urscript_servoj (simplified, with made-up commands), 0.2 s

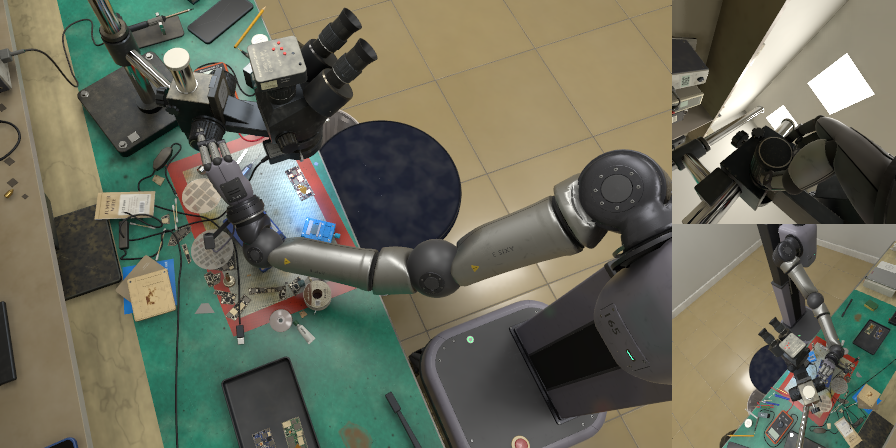R joints 48 3 -127 43 9 -61 116, 561 -532 234, 4 -100 -8, 12 -7 99, 28, tips 12 11 105, 12 67 105, 6 37 57, -9 34 51. Torso joints 783. Camera 534 -1 1029, -14 -36 -92, -93 36 0
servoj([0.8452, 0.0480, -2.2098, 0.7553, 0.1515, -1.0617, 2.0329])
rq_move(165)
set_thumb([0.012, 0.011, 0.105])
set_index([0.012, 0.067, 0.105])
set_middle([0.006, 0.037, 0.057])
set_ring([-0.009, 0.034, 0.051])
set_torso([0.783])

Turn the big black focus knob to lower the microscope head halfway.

servoj([0.9072, -0.0324, -2.1014, 0.8632, 0.1292, -0.9006, 1.6881])
rq_move(212)
set_thumb([0.015, 0.046, 0.094])
set_index([0.016, 0.037, 0.098])
set_middle([0.006, 0.037, 0.055])
set_ring([-0.009, 0.034, 0.050])
